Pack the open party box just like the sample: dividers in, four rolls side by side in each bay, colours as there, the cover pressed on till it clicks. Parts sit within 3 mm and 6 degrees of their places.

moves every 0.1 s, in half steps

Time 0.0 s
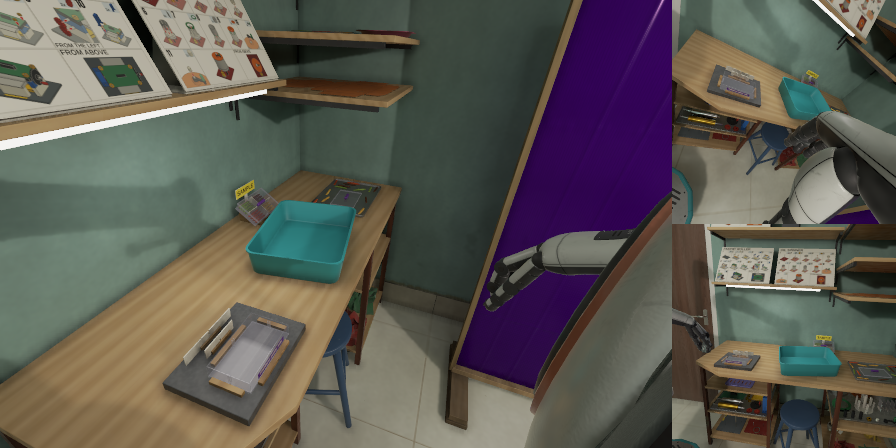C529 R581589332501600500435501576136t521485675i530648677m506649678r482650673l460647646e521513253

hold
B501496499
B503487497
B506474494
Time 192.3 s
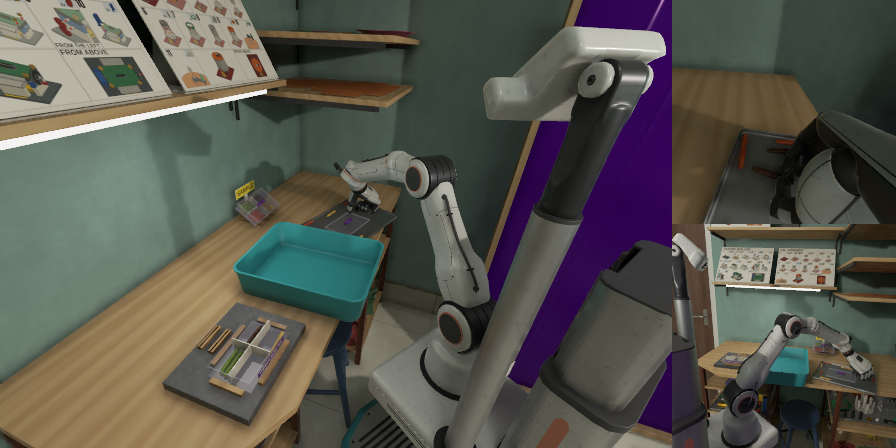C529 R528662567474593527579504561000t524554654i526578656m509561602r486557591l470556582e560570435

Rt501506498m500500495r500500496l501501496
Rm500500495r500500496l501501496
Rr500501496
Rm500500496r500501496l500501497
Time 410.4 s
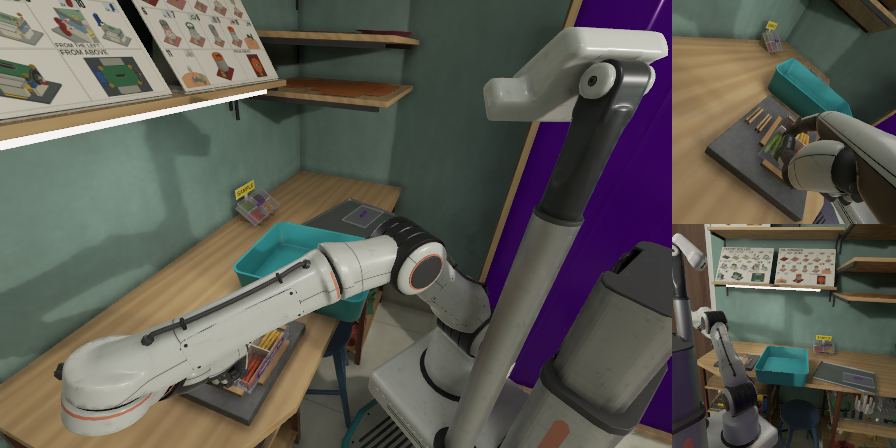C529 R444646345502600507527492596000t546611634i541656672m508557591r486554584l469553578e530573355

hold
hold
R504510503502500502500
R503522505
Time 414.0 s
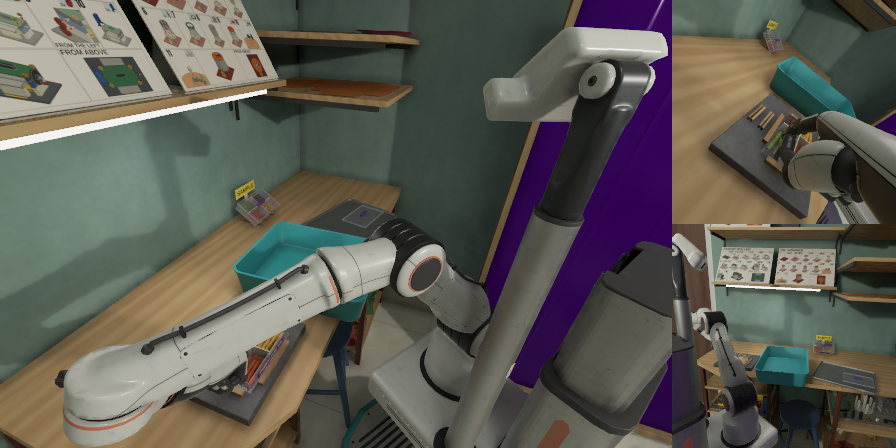C529 R443648345501600508527492596000t546611634i541654673m508557591r486554584l469553578e529573354

R502478500
R502492500
hold
hold
R503488507500498500500
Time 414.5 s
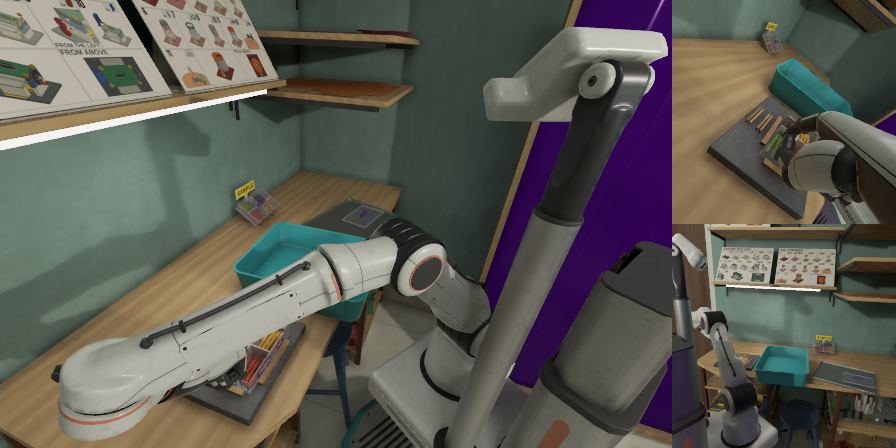C529 R443646345501600508528492596000t546611634i541656673m508557591r486554584l469553578e529573354

R505476515500494502500
R510470531496486501500
R515470546494480499500
R520470565492470498500
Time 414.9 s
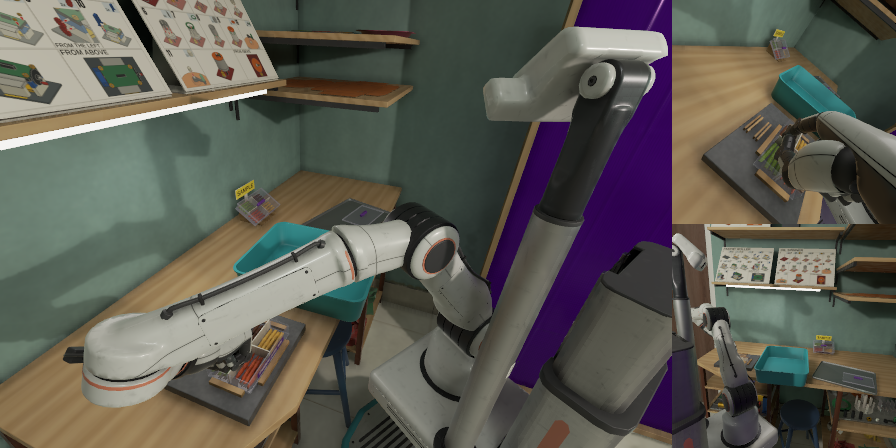C529 R445641350501600505518495598000t546611634i541656673m508557591r486554584l469553578e536566359

R521474578491462496500
R523478580489458496500
R521482578489456496500
R522482576491456496500
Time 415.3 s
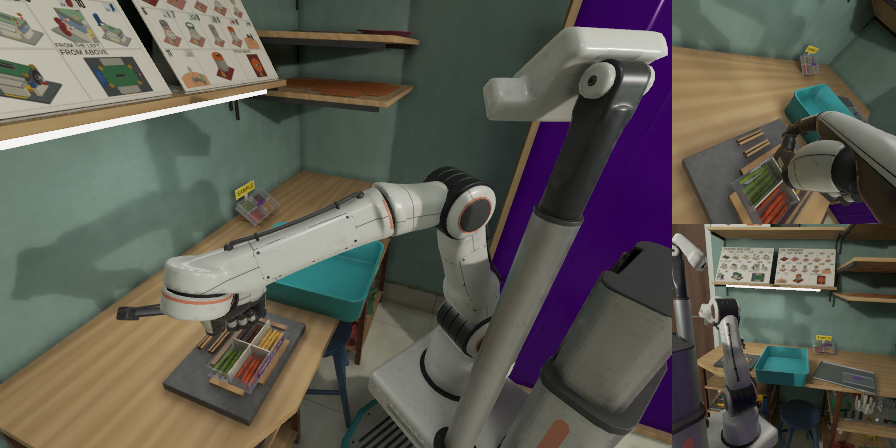C529 R450637367504600497487503599000t546611634i541656673m508557591r486554584l469553578e553555372

R521480578491456494500
R520480575491458494500
R519480577493458495500
R520482575493460493500
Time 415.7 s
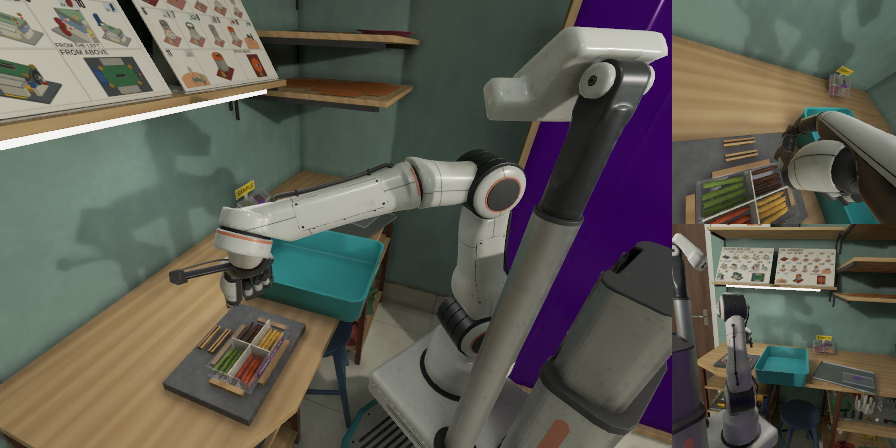C529 R454633383511599492455512589000t546611634i541656673m508557591r486554584l469553578e567550380

R521482571495464493500
R517486558497472495500
R514492544498480498500
R507496526
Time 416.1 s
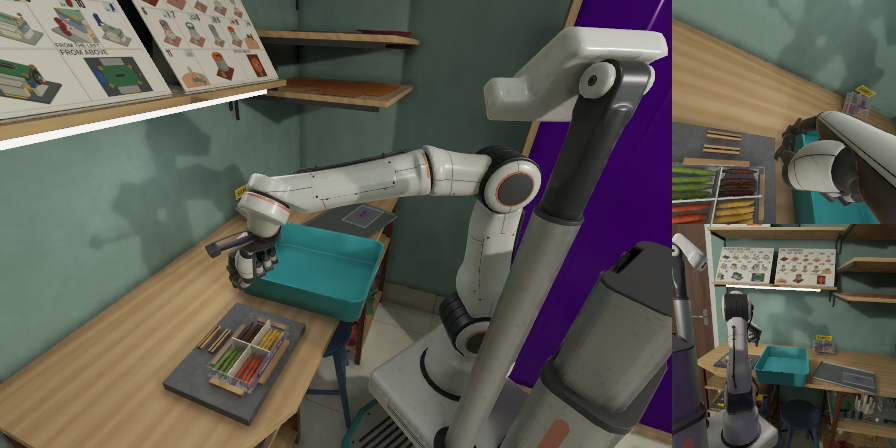C529 R458630396518598492437518576000t546611634i541656673m508557591r486554584l469553578e574549383

R504498509502498500500
hold
R502498500
R500498500500502502500
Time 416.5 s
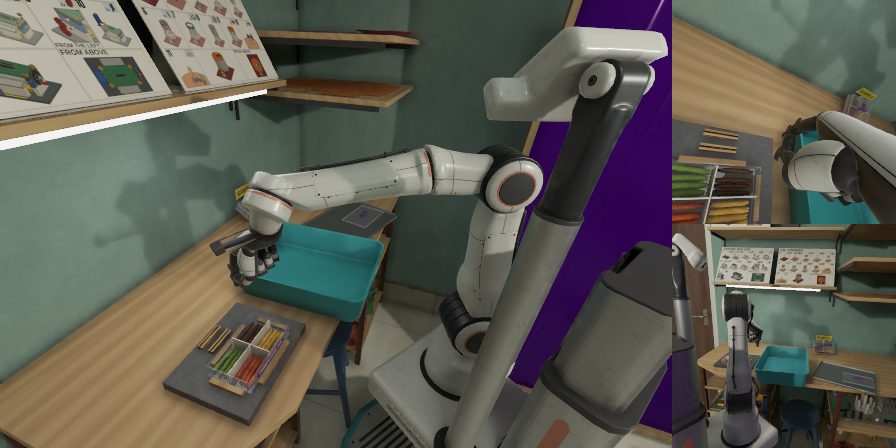C529 R458630397518598493436517575000t546611634i541656673m508557591r486554584l469553578e575549383

R498502489499510506500
R496506479496522511500
R492512470495532517500
R491518464496540522500
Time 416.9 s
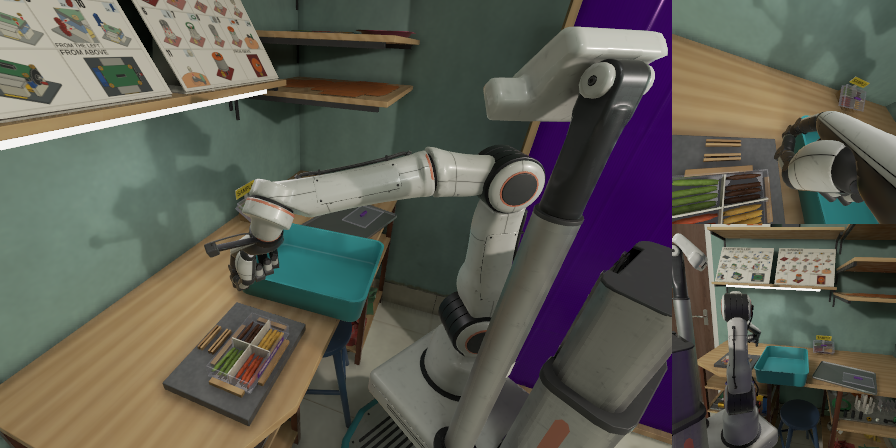C529 R456632392508599488447514584000t546611634i541656673m508557591r486554584l469553578e575549382

R492522460497544524500
R491522462497544524500
R493522464499544524500
R493522462502544523500
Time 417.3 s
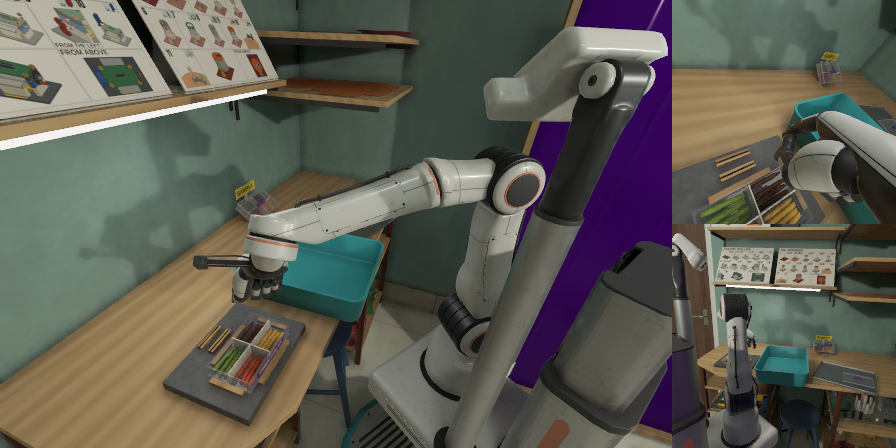C529 R453637384485598488476508597000t546611634i541656673m508557591r486554584l469553578e574549381

R492522460504544523500
R492522460506544524500
R490524459508546522500
R488524457510544522500
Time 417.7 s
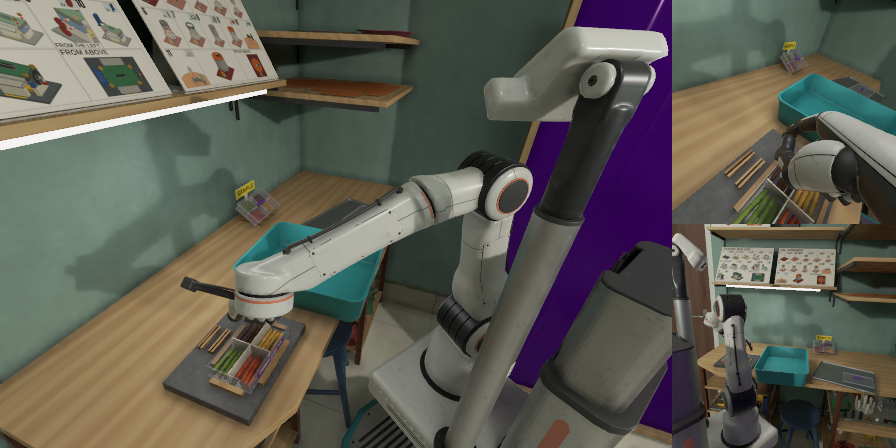C529 R449642375465594501509502600000t546611634i541656673m508557591r486554584l469553578e565551376

R487526455512542521500
R487528453513542519500
R487528461509534514500
R491524474506522509500
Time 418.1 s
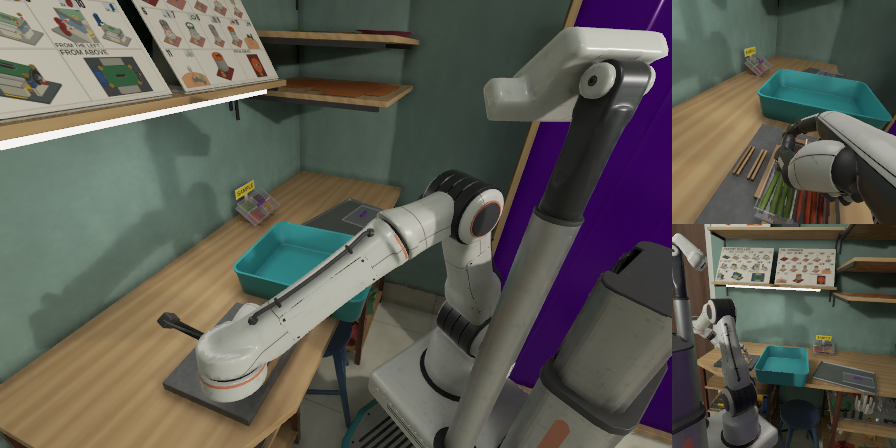C529 R446647366455587522538497592000t546611634i541656673m508557591r486554584l469553578e551557366

R494512487503512505500
R498502498
hold
hold
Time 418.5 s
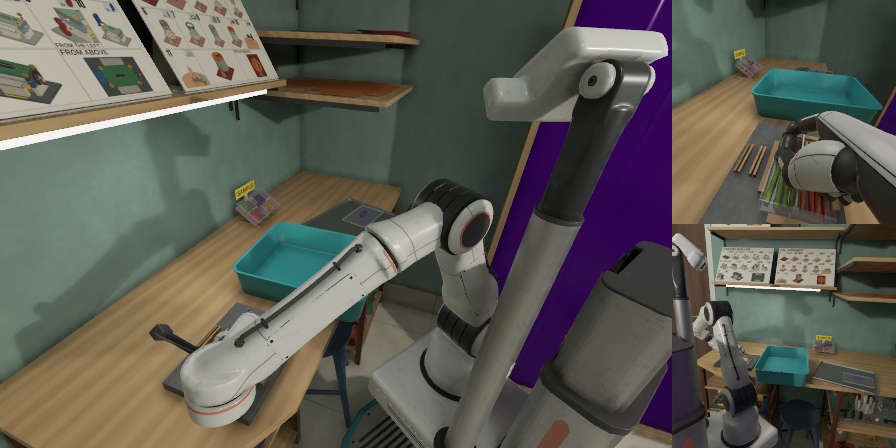C529 R445649365455585526544496590000t546611634i541656673m508557591r486554584l469553578e547559363

R502510500
R502520500502500500500
R500522500
R500520502
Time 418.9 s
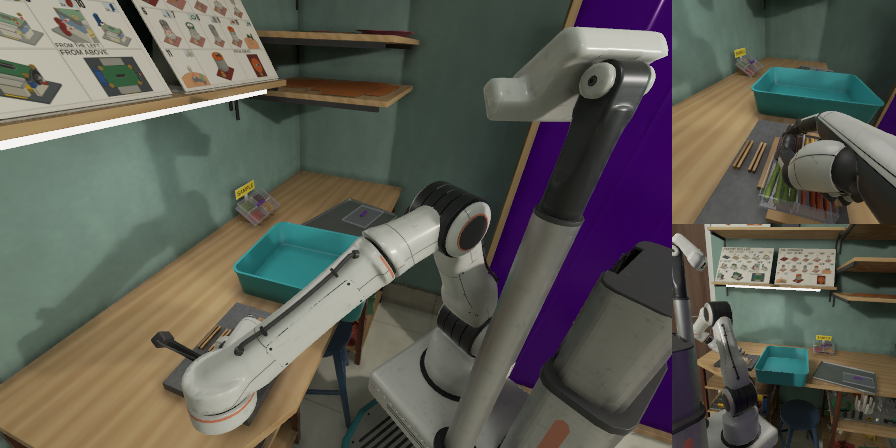C529 R445652365455585526544495590000t546611634i541656673m508557591r486554584l469553578e546560362

R498514502
R495512503
R493512505
R493514505l501501500
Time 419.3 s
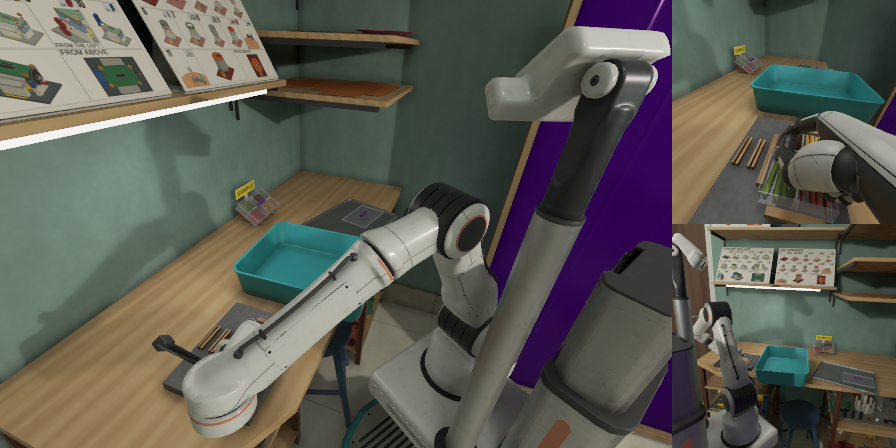C529 R445654365456586526543495590000t546611634i541656673m508557591r486554584l469553577e545560362

hold
hold
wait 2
Rl501499502
R491506506498500498500
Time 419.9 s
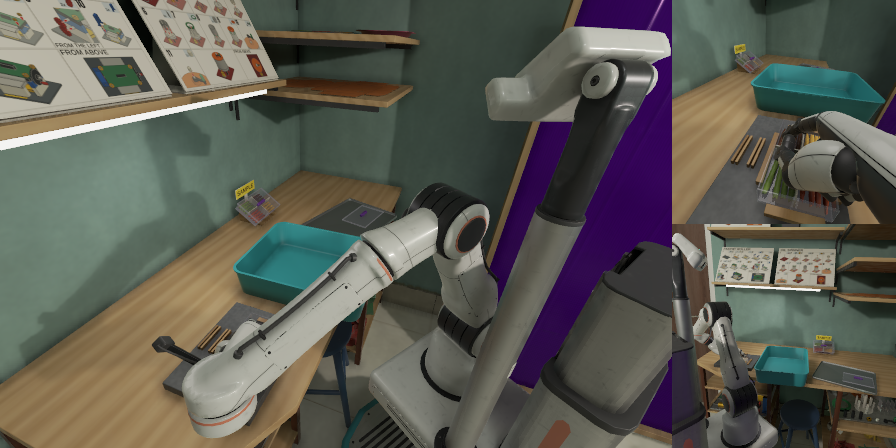C529 R445654364456586525543495590000t546611634i541656673m508557591r486554584l469554576e545560362

R491500506493500484500
R489496506491500474500l502500502
R491492506488500469500l502500501
R495492503488502469500l501500500
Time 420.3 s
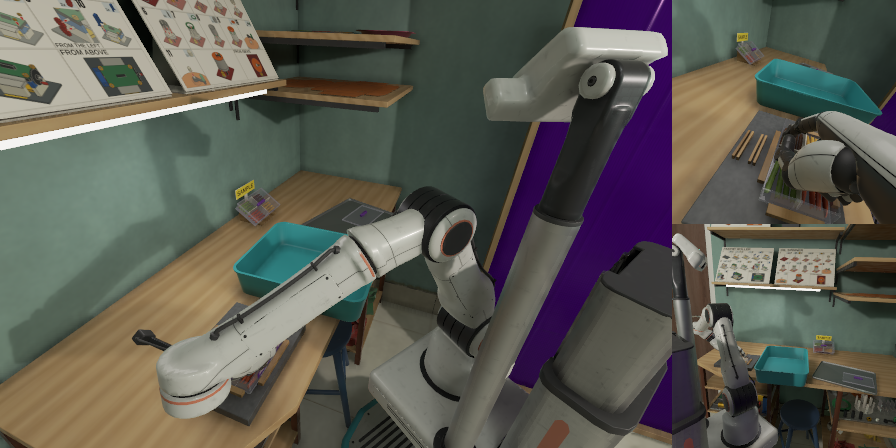C529 R445654365473594519542494590000t546611634i541656672m508557591r486554584l470553578e540563362

R497492504488500469500l500500499
R497494504486500469500
R495494503486500469500
R495494505488500467500
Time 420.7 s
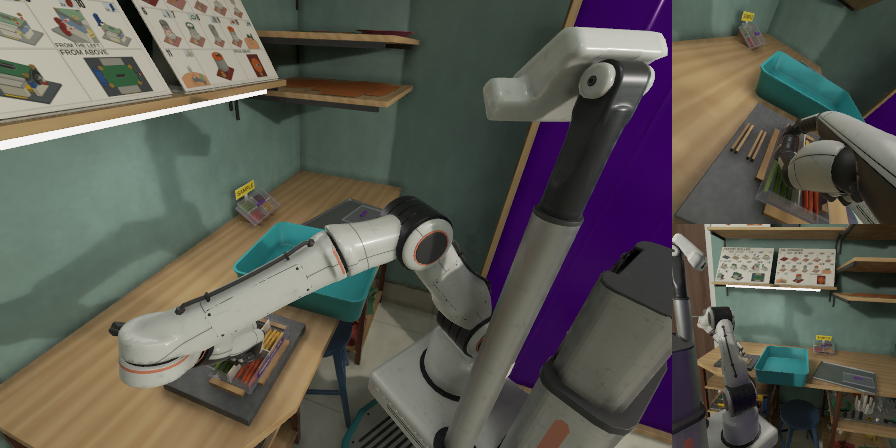C529 R445653365496599510541492591000t546611634i541656673m508557591r486554584l469553578e532568363

R495494503488500467500
R496494501489500475500
R500494502
R504490501
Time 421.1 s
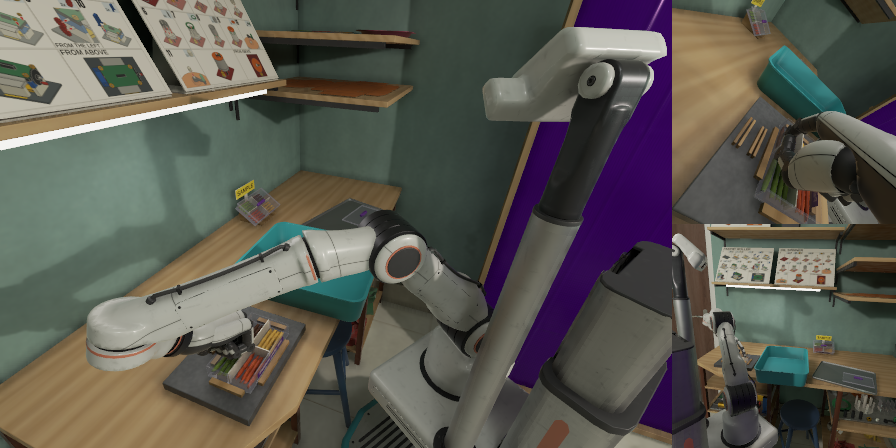C529 R445652365514599503540491591000t546611634i540656673m508557591r486554584l469553578e525574363

R504482499
R504472499
R504464501
R502472500
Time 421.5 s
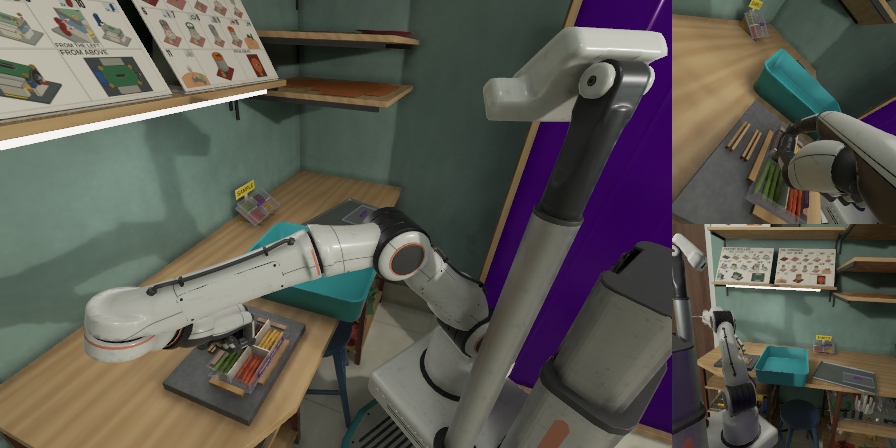C529 R446646364514599503540492591000t546611634i541656673m508557591r486554584l469553578e526572363

R502486500
hold
hold
R504496489
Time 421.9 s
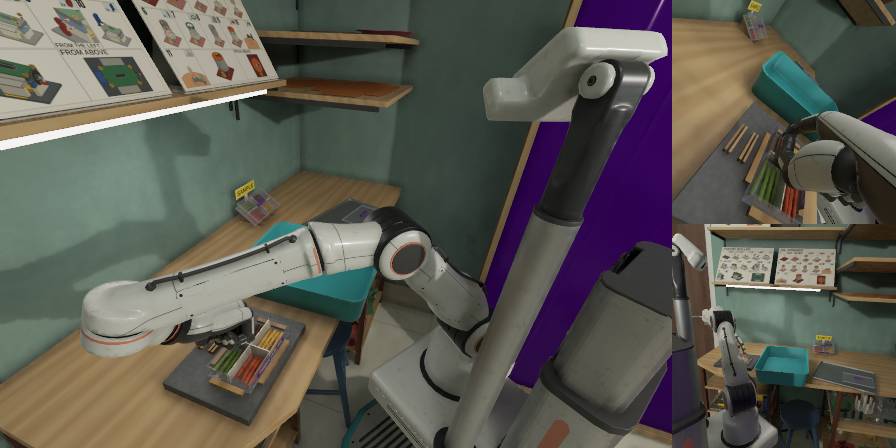C529 R446645364514599503540492591000t546611634i541656673m508557591r486554584l469553578e526572363

R508494471501500504500
R514498452503502507500
R519502436504504509500
R518504428504504511500
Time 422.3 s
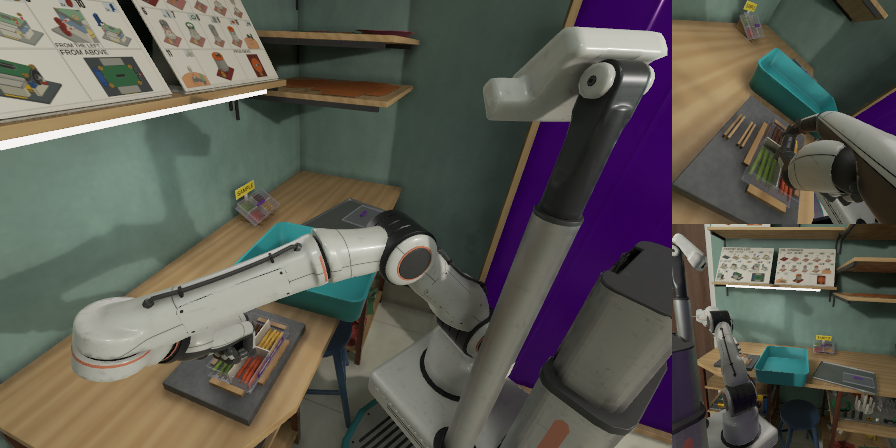C529 R448645354509599505542491591000t546611634i541656673m508557591r486554584l469553578e528572359

R518504430502502511500
R512506447500502508500
R509508465
R505506485500500502500
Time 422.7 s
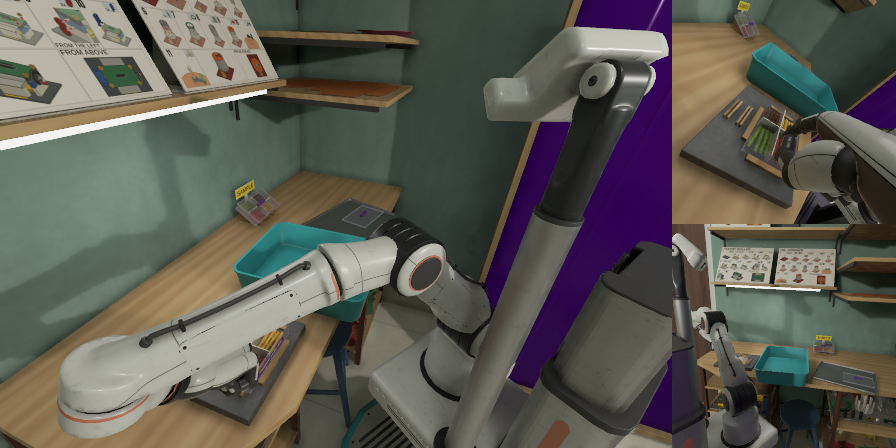C529 R450646342503600507544492590000t546611634i541656673m508557591r486554584l469553578e529573354

hold
R502498502498500500500
hold
R502500502
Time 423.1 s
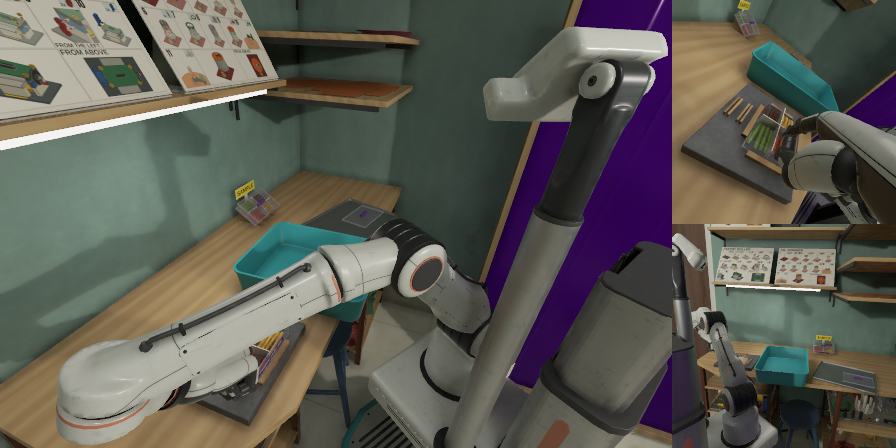C529 R450646342503600507543493590000t546611634i541656673m508557591r486554584l469553578e529573354

hold
R502500502
R502510502502500500500
R502522502
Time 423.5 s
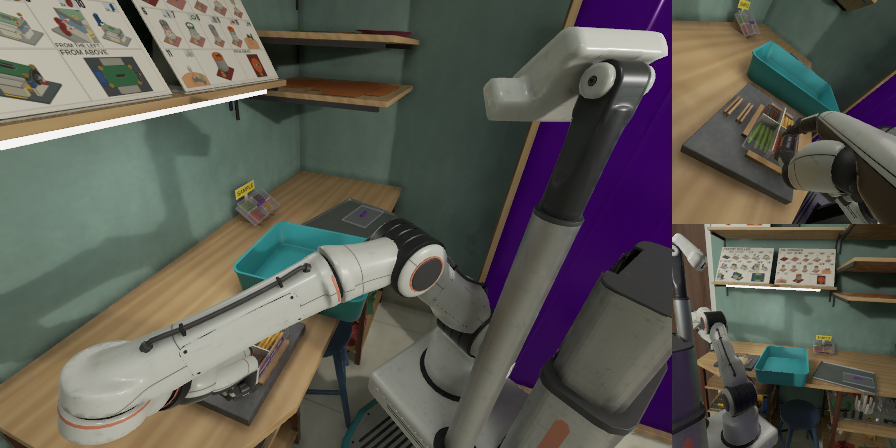C529 R450647342503600507543492590000t546611634i541656673m508557591r486554584l469553578e529573354

R500526502502500502500
R499520504
R500514502
R498508502
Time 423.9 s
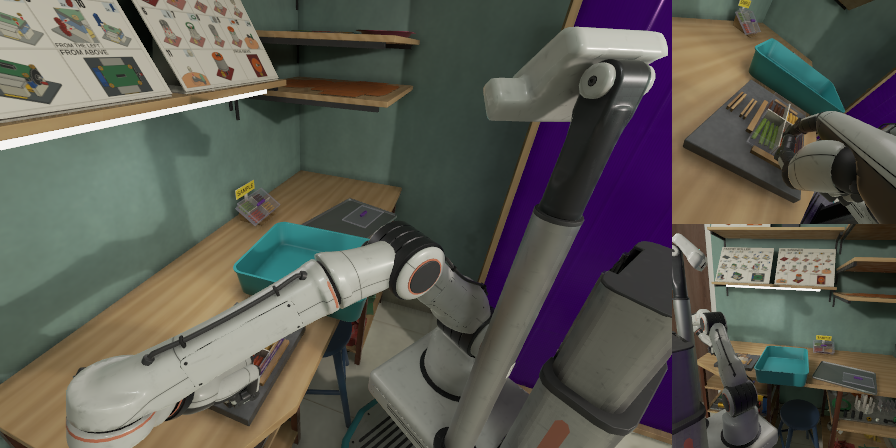C529 R450653342502600508544492590000t546611634i541656673m508557591r486554584l469553578e529574353

R500506502
R500506502
hold
hold
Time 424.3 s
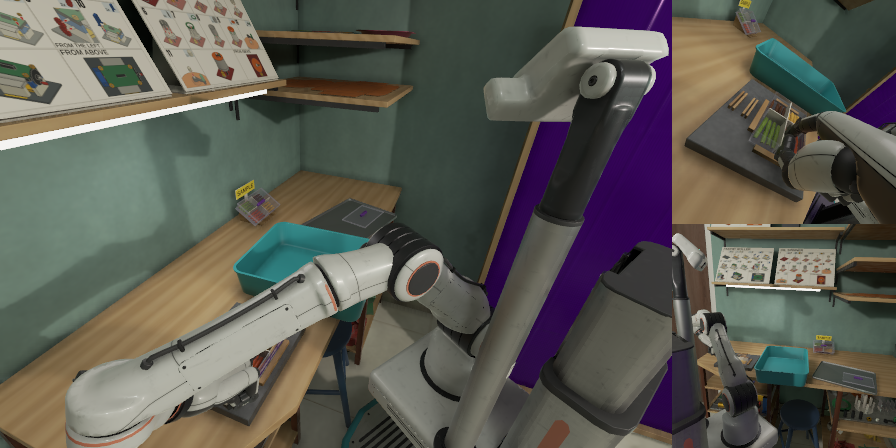C529 R449653342502600509544491590000t546611634i541657672m508557591r486554584l469553578e528574353

R502502502
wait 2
Ri501498500
R500502500
hold
R500500500
R500498500
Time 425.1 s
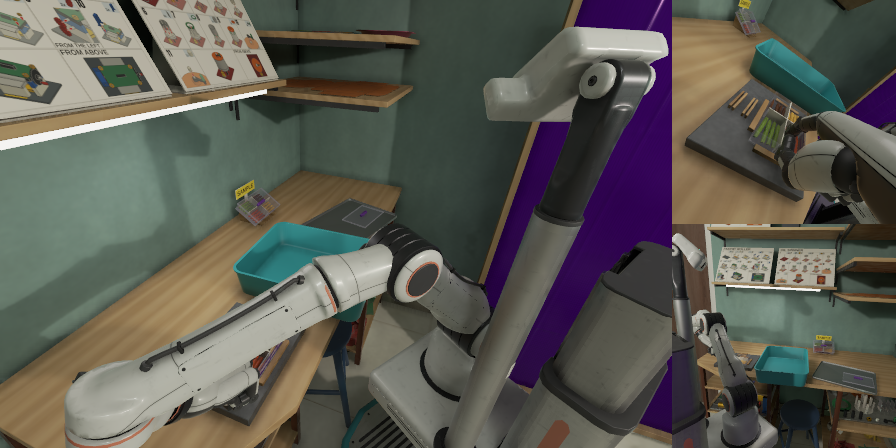C529 R449654342502600509544491589000t546611634i541657671m508557591r486554584l469553578e528575353

R500494500i500497501
R502486500
R506478501i500497501
R506468499i500501500
